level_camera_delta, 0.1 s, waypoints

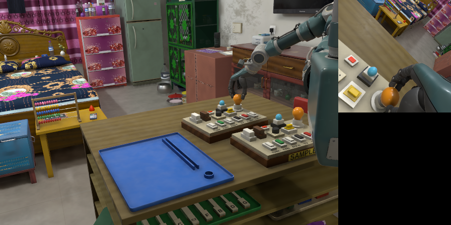R 289 416 1365, -2 100 -2, -59 0 81, 32, tips 11 24 124, 25 70 125, 7 71 125, -9 40 59, -21 40 54. Base. Camera 528, -2 33 94, 100 6 0

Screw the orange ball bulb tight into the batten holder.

R500503499499550499485t510508499i498494499m500495499r500501498l500501499 B500500501
